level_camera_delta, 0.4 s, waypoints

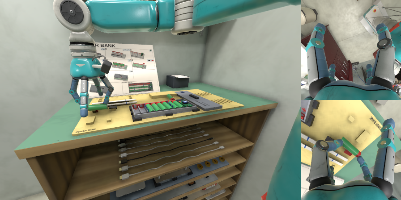R -173 119 301, 0 100 1, -98 1 -19, 50, tips 0 -32 123, 83 0 119, 0 31 123, -80 0 120. L -422 -257 -53, 0 100 0, 75 0 66, 126, tips 0 73 123, 73 0 123, 0 -73 123, -73 0 123. Base. Head -41 21. Camera 174, 0 35 94, 100 0 0

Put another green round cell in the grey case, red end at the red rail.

R557492508500564500485t500508498i495500502m500488496r504500502 L501500500500500500500 B500500500 E500500
